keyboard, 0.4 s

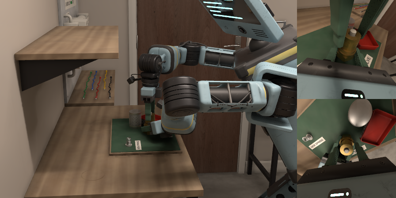R 6 487 1389, 0 100 0, 24 1 97, 51. L 7 539 1388, -54 38 75, 82 0 58, 49. Base. Camera 1423, 0 29 96, 100 0 0

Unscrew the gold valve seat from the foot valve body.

R> e47 L> x10
